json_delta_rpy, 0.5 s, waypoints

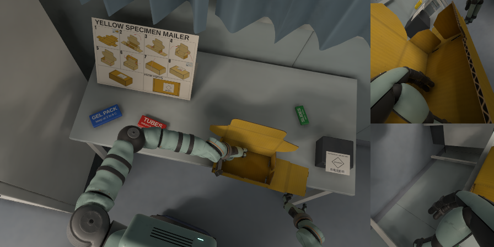R 438 -383 769, 68 -34 -65, 22 94 -26, 47, tips 12 9 104, 18 69 105, 3 69 106. L 501 -88 814, 1 -1 -100, -61 79 -1, 67, tips 12 0 104, 18 -79 105, 3 -80 105. Base. Camera 130 -23 2070, 33 13 -94, 37 -93 0

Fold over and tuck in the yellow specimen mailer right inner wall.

{"right": {"position": {"x": 15.9, "y": 1.4, "z": -3.7}, "rotation": {"roll": -0.1, "pitch": 0.0, "yaw": 0.0}, "grip": 0.59, "thumb": {"thumb_x": 0.1, "thumb_y": 0.0, "thumb_z": 0.0}, "index": {"index_x": 0.0, "index_y": -0.4, "index_z": 0.0}, "middle": {"middle_x": 0.0, "middle_y": -0.1, "middle_z": 0.0}}, "left": {"position": {"x": -0.1, "y": 2.1, "z": -7.6}, "rotation": {"roll": 0.3, "pitch": 0.5, "yaw": 0.4}, "grip": 0.84, "thumb": {"thumb_x": 3.1, "thumb_y": 1.1, "thumb_z": 0.0}, "index": {"index_x": 0.0, "index_y": 0.5, "index_z": -0.3}, "middle": {"middle_x": -1.4, "middle_y": 0.6, "middle_z": 1.0}}, "base": {"forward": 0.0, "left": 0.1, "turn_left": 0.0}}
